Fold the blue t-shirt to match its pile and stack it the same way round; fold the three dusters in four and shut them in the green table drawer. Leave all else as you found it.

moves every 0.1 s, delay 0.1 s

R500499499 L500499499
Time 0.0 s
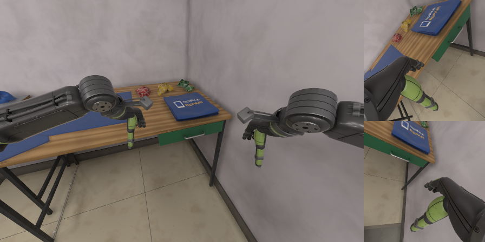C534 R557581331500600499509501600096t515488623i521606624m504606625r487607622l472604602e623545269 L462579348500600500491500400096t515512623i521394624m504394625r487393622l472396602e391548291 E505533

E510500
E534500
E568500
E599500
E618500
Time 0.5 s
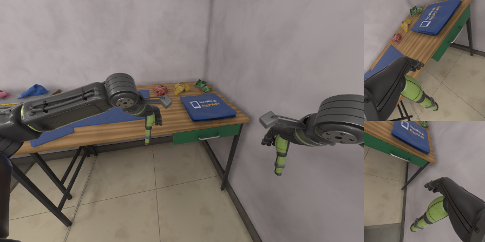C534 R574581320500600499525501597096t515488623i521606624m504606625r487607622l472604602e628545249 L483579353500600500474500403096t515512623i521394624m504394625r487393622l472396602e404548309 E515533

E620500
E604500
E572500
hold
hold
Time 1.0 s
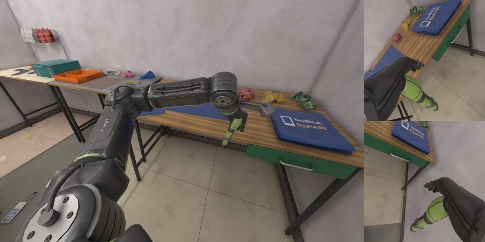C534 R612581270500600499572501570096t515488623i521606624m504606625r487607622l472604602e621545180 L552579345500600499428500431096t515512623i521394624m504394625r487393622l472396602e460548348 E546533

hold
hold
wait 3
B501502502
B505509506
B510518512
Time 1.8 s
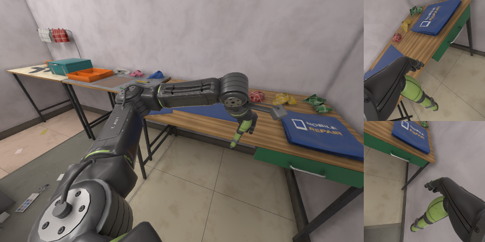C533 R613581266499600499574501567096t515488623i521606624m504606625r487607622l472604602e619545177 L555579343500600499426500433096t515512623i521394624m504394625r487393622l472396602e464548349 E548533

B514526518
B518534525
B522542530
B526549533
B529554536
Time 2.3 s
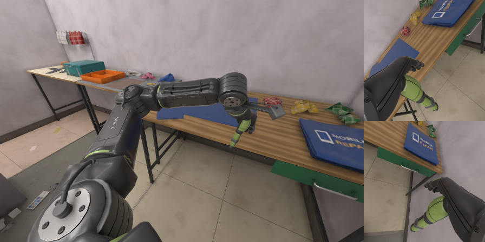C533 R613580268500600501574500567096t515488623i521606624m504606625r487607622l472604602e620546182 L555578345500600501425501433096t515512623i521394624m504394625r487393622l472396602e464549354 E548533

B530558540
B530560543
B530562545
B531562545
B531559542
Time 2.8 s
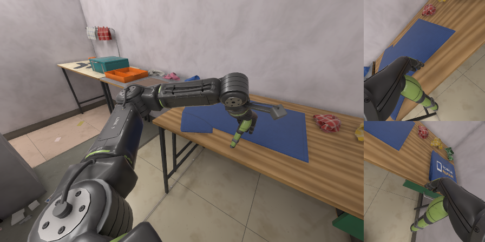C534 R615580266501600499574500567096t515488623i521606624m504606625r487607622l472604602e624546176 L557579343501600499426500433096t515512623i521394624m504394625r487393622l472396602e469549349 E548533

B530556539
B527554537
B524550535
B521543531
B518536525
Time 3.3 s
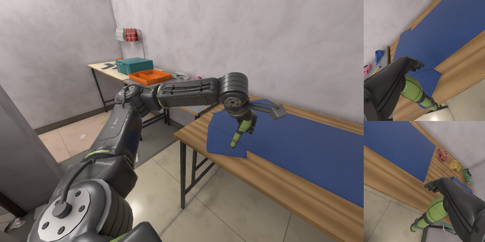C534 R613581265500600499574501567096t515488623i521606624m504606625r487607622l472604602e620545175 L555580343500600499426500433096t515512623i521394624m504394625r487393622l472396602e464548348 E548533

B515528519
B511519514
B506510508
hold
hold
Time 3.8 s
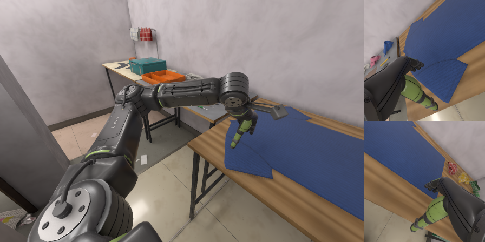C534 R614581265500600499574501567096t515488623i521606624m504606625r487607622l472604602e620545175 L555580342500600499426499433096t515512623i521394624m504394625r487393622l472396602e465548348 E548533

hold
hold
hold
R499498500 L499498500
R499494499e500495500 L499494498e500495500
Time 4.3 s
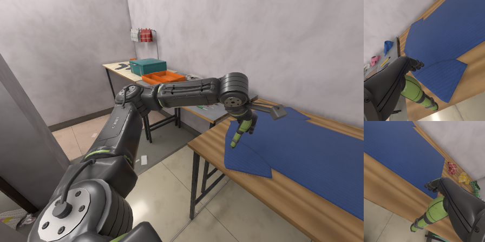C534 R614581266500600499574501567096t515488623i521606624m504606625r487607622l472604602e620545177 L555579343500600499426500433096t515512623i521394624m504394625r487393622l472396602e464548349 E548533

R499489498e500490500 L500488498e500490500
R500483499e500484500 L500483499e500484500
R500479499e500481500 L500479500e500481500
R499475500e500478501 L499475500e500478500
R499474500e500477501 L499474499e500477500
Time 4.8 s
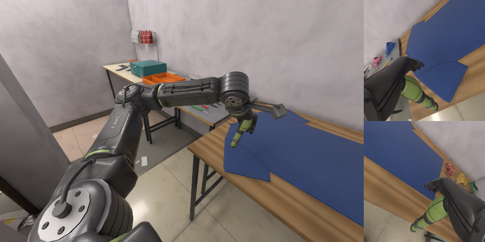C534 R614580266500600499574501567096t515488623i521606624m504606625r487607622l472604602e619545176 L556579343500600499426500433096t515512623i521394624m504394625r487393622l472396602e464548349 E548533

R500474499e500477500 L499475499e500478500
R500477499e500478500 L499477499e500478500
R499477499e500478500 L499476499e500478500
R499479499e500479500 L499478499e500479500
R499478499e500479500 L500478499e500479500
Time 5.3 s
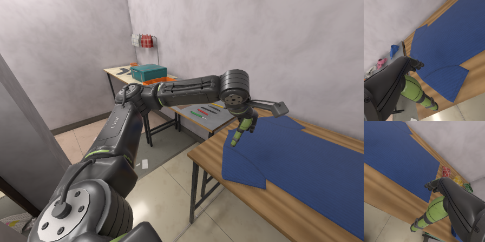C534 R613579266499600499574501567096t515488623i521606624m504606625r487607622l472604602e619545176 L555578343500600499426500433096t515512623i521394624m504394625r487393622l472396602e464548349 E548533

R499478499e500479500 L500478499e500479500
R499478499e500480501 L499479499e500480500
R499479499e500480501 L499479499e500480500
R500480500e500480500 L499480500e500481500
R500480500e500481500 L499479500e500481500
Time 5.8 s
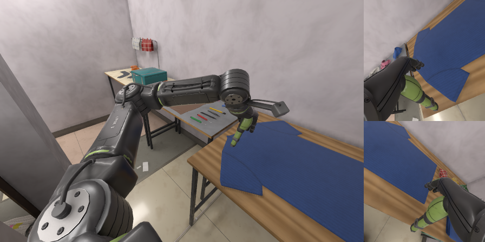C534 R613579266500600499574501567096t515488623i521606624m504606625r487607622l472604602e619544176 L555577343500600499426500433096t515512623i521394624m504394625r487393622l472396602e464547349 E548533

R499481499e500482500 L499481499e500482500
R499481499e500482500 L499481499e500482500
R499481499e500483500 L499482499e501483500
R499483499e501484501 L499483499e500484500
R499481499e501481501 L500480499e501481500
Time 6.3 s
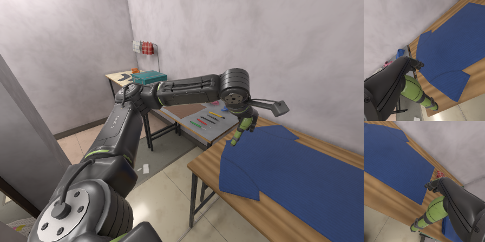C534 R613578266500600499574501567096t515488623i521606624m504606625r487607622l472604602e619544176 L555577343500600499426500433096t515512623i521394624m504394625r487393622l472396602e464547349 E548533

R500479499e500479500 L500478499e500478500
R499481499e500481500 L499482499e500481500
R499487499e500485500 L499488499e499485500
R499493499e500491500 L499493499e500492500
hold
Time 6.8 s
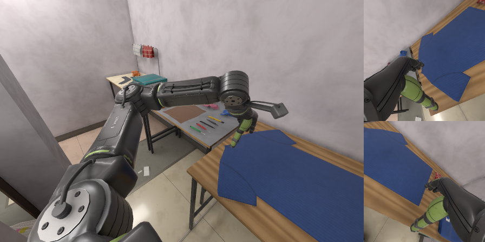C534 R613580266499600499574501567096t515488623i521606624m504606625r487607622l472604602e619545176 L555579343500600499426500433096t515512623i521394624m504394625r487393622l472396602e464548349 E548533

hold
hold
hold
E497501
E480506
E450515
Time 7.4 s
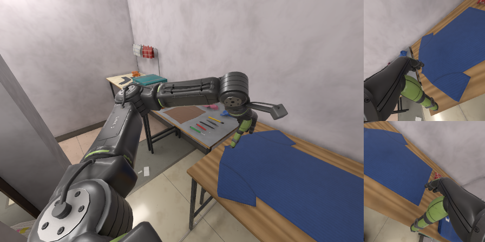C534 R613580266500600499574501567096t515488623i521606624m504606625r487607622l472604602e619545176 L555579343500600499426500433096t515512623i521394624m504394625r487393622l472396602e464548349 E548533

E416526
E388535
E373540
E374540
E392534
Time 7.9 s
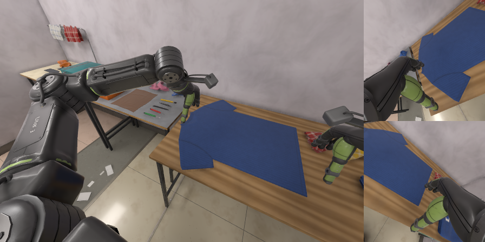C541 R587577310500600499539501592096t515488623i521606624m504606625r487607622l472604602e630542231 L502576355500600499460500408096t515512623i521394624m504394625r487393622l472396602e416545323 E523541

E424524
hold
hold
hold
hold
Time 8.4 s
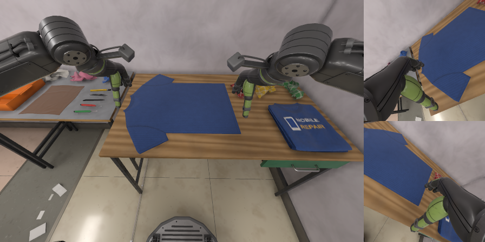C549 R548575337500600499500501600096t515488623i521606624m504606625r487607622l472604602e619539281 L452573346500600500499500400096t515512623i521394624m504394625r487393622l472396602e386542283 E500548

hold
hold
hold
R505506507t500511501i500489501m500488500r500488500l500491504 L500506498t500489501i500511501m500512500r500512500l500509504
R512515516 L501516498
R519526525t500513501i500487500m500488500r500489500l500493503 L501527497t500487501i500513500m500512500r500511500l500507503
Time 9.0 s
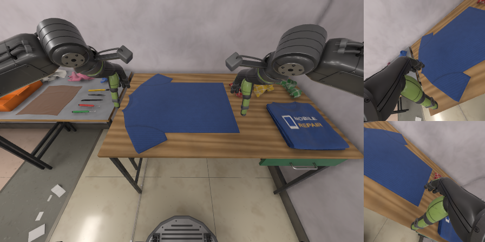C549 R549576340500600499500501600090t515494624i521598626m504599625r488600622l472599605e619540282 L452575346500600500500500400090t515506624i521402626m504401625r488400622l472401605e386542283 E500548

R523532531t500512500i500489500m500488500r500489500l501492503 L501533496t500488500i500511500m500512500r500512500l501508503
R524535532501501500500t500512500i500488500m500488500r500488500l501481503 L501536496t500488500i500512500m500512500r500512500l501519503
R522534530t500511500i500488500m500488500r500489500 L501536496t500489500i500512500m500512500r500512500
R521533528t500511500i500489500m500488500r500488500l500494500 L501535496t500489500i500511500m500511500r500511500l500506500
R519533526t500504500i500498500m500499500r500494500l499500500e498512503 L501535496t500497500i500502500m500501500r500506500l500501500e499512498
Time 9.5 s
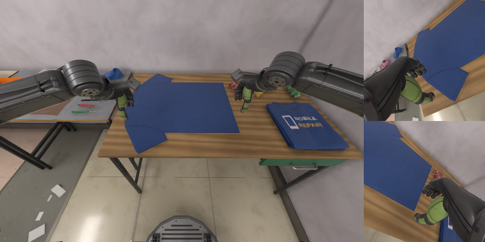C549 R561594356500600499500501600053t515512625i521580625m504581625r488582622l473578609e620548281 L452594345501600500500500400053t515488625i521420625m504419625r488419622l473422609e384550281 E500548

R517533524t501517497i500492499m500496499r500495500l500499500e498510504 L501534497t501484498i500508499m500504499r500505500l500501500e499511499
R515532521t500503500i500498500m500497500 L500533497501500501500t500497500i500502500m500503500e500511500
R513532518t500506499i500495499m500496499 L500533497t500495500i500504500m500503500
R512532515t499495501i500501500m500499500l500499500 L501532498t499504500i500499500m500502500l500501500
R509531511 L500532498i500499500m500501500
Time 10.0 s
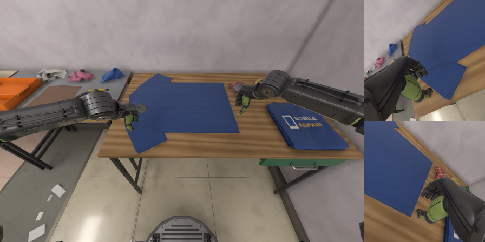C549 R569613368500600499500501600036t515523624i521572625m504574625r488575622l473577609e619555283 L453612344500600500500500400037t515478624i521427625m504425625r488425622l473423609e384557281 E500548

R506531508 L500532498
R504530505 L500531499t500501500
R504530503e495509504 L500530499
R503529502 L500530499
R502528502 L499529499
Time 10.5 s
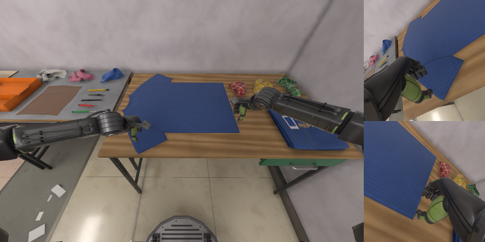C549 R572631372500600499500501600040t515519624i521574625m504575625r488575622l472577609e616562285 L453630344500600500500500400040t515481624i521426625m504426625r488425622l473423609e385565282 E500548

R501529501 L499529499500501500500
R501527501 L500527499
R501521500 L500521499
R501515499 L500514499e504504503
R500507499 L500507499
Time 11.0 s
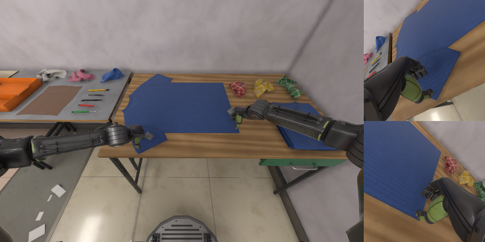C549 R573645373500600500500500600040t515519624i521574625m504575625r488575622l472577609e613569287 L453645343500600500499500400040t515481624i521426625m504426625r488425622l473423609e387572282 E500548

hold
hold
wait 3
R500497498 L499498499
hold
L500498499
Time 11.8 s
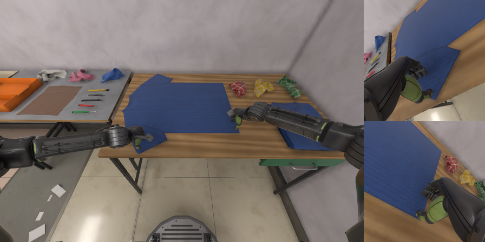C549 R573646373500600500500500600040t515519624i521574625m504575625r488575622l472577609e613570287 L453646343500600500499500400040t515481624i521426625m504426625r488425622l473423609e388573282 E500548

hold
hold
R499502500 L500502499
R499507500 L500507499
R499511500 L500511499
R500511499 L500511499
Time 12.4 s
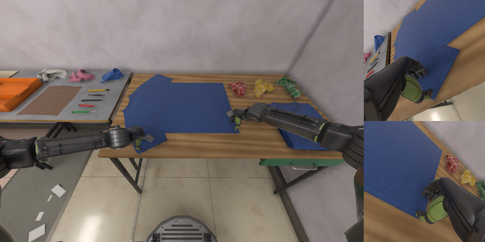C549 R573648373500600500500500600040t515519624i521574625m504575625r488575622l472577609e612570287 L453648343500600500499500400040t515481624i521426625m504426625r488425622l473423609e388573282 E500548

R500509499 L500510499
R500507499 L499508499
R500505499 L499505499
R499504499 L499504498
R499503500
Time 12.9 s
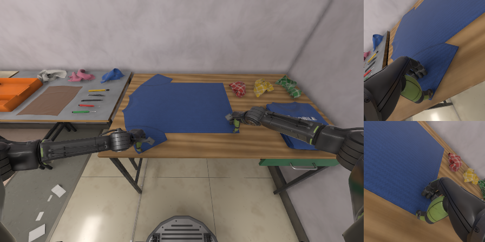C549 R573653373500600500500500600040t515519624i521574625m504575625r488575622l472577609e611573288 L453652344500600501499501400039t515481624i521426625m504426625r488425622l473423609e389576283 E500548

R499502500 Lt500500501
R499503499m500500501 L499503498m500499501
R500503499t501501500i500501501
L499503499
Lt501501500m500499500
Ri500502500 Li500499501
L500502498
Ri500503500 Lm499498500
Rm500502501
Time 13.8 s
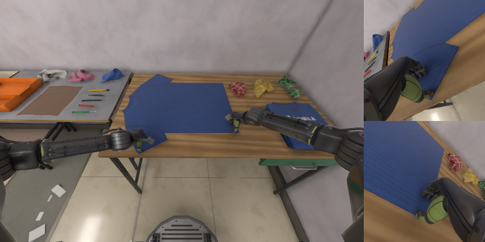C549 R573653374500600500500500600040t515519624i521573625m504573625r488575622l472577609e610574289 L453651344500600501499501400040t515481624i521426626m504426625r488425622l473423609e389576283 E500548

Rt501502500i501503501 Li500498500
hold
Lm500500501
R500503498t501501500m500502501 Lm501500501
Ri500503500 Li500498500
hold
Rm500503501
Rt501500500
Lt500501500
Li501500500
Lm500500499
hold
Rt500505500i500496500m500496500r500495500l500495500 Lt500496500i500505500m500505500r500505500l500505500
Ri500495500m500495500 Lm500504500
R500502498i500495500m500495500r500495500l500495500 Lt500495500i499505500m500504500r500505500l500505500
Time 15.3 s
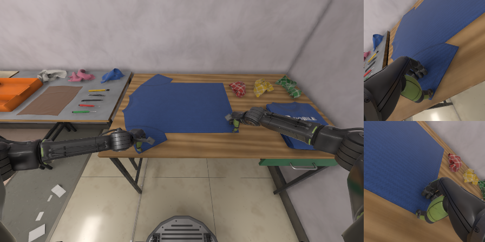C549 R573653374500600501500499600036t515522624i521573626m504573625r488572622l472574609e611574289 L453651344500600501499501400038t515480624i522427626m504427625r488428622l473426609e389576283 E500548

Rt500504500i500494500m500495500r500494500l500495500 L499503498t500495500i500506500m500505500r500505500l500505500
Rt500504500i500494500m500495500l500495500 Li500506500r500505500l500505500
R500503498t500504500i500494500m500495500r500494500l500495500 L499502498t500495500i500506500m500505500r500505500l500505500
Rt500504500i500494500m500495500r500494500l500495500 Lt500495500i500506500m500505500r500505500l500505500
Rt500505500i500494500m500495500r500494500l500495500 Lt500495500i500507500m500505500r500505500l500505500
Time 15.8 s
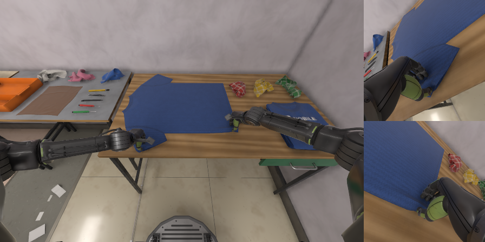C549 R572653374500600501500499600023t515527624i521565626m504566625r488564622l472566609e610574289 L453651344500600501499501400025t515474625i521434626m504434625r488436622l472434609e389576283 E500548

R501503497t500505500i500494500m500495500r500494500l500495500 L500503498t500495500i500507500m500505500r500505500l500505500
Rt500505500i500493500m500495500r500494500l500495500 Lt500495500i500508499m500505500r500505500l500505500
Rt500505500i500493500m500495500r500494500l500495500 Lt500495500i500508499m500505500r500506500l500505500
Rt500505500i500493499m500495500r500494500l501495500 Lt500494500i500507499m500505500r500506500l500505500
Rt500506500i500492499m500495500r500494500l501495500 Lt500494500i500506500m500505500r500506500l500505500
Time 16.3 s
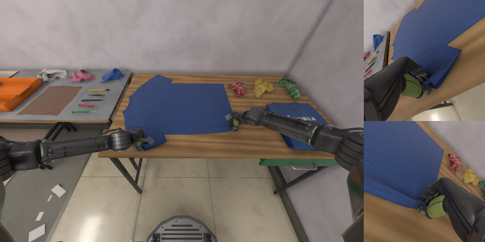C549 R573653374500600501500499600009t515534625i521556626m504558625r488554622l472558609e610574288 L453651344500600501499501400010t515467625i521444626m504442625r488444622l472442609e389576283 E500548

Rt500507500i500492499m500495500r500494499l500495500 Lt500494500i500506500m500505500r500506500l500505500
Rt500508499i500492498m500495500r500495499l500495500 Lt500493500i499507499m500505500r500506500l501505500
Rt500506499m500494500l500495500 L500502497t500493499i499507498m500506499l501505500
R501504498500501500500t500504499i500497499m500494500 Lt500493499m500506499
Rt500507498i499497499m500498499 L499503498t501497499i500503499m500506499
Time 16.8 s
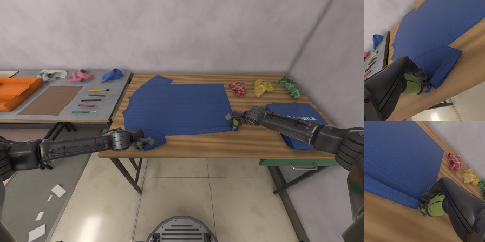C549 R573653374500600501500499600001t515535626i522551626m504552626r487547621l472551609e610574289 L453651344500600501499501400000t514462626i521449626m504448626r487453622l473450609e389576283 E500548

Rt502524492i498489496m500495497l500499500 Lt501487496i499508497m500503498
R501503496499500500500t504538482i498481491m501491494 Lt503471488i498516493m501507496
R501503497t506547474i497475487m501488493 Lt506458478i497523489m501510494
Lt507455474i496524487m501512493
hold
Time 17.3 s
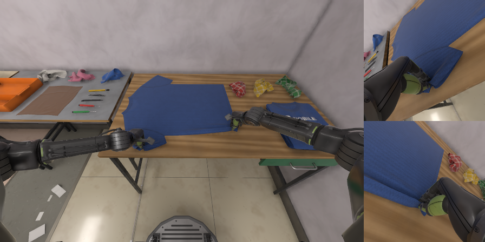C549 R573653374500600500501500600000t515538625i521551626m502551625r487547621l472549609e611574288 L453651344500600501499501400000t514461625i522451625m504449626r488453622l473451609e389576283 E500548

hold
Lt507457475
hold
hold
hold
hold
hold
hold
L499503498
hold
hold
hold
hold
hold
hold
R500503498
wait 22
R500501498 L499500498
R500498497 L499498497
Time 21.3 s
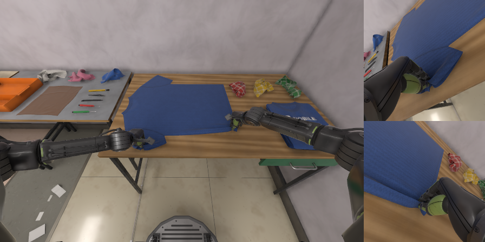C549 R573653374500600500501500600000t515539625i522551626m502550625r487547621l472549609e611574289 L453651344500600501499501400000t514458624i522449626m503448626r488453622l473451609e389576283 E500548

R501495495 L500495496499499500500
R501492493 L500492493
R500491488500500500500 L500491488
R500493484 L500492484
R499495480 L500495480
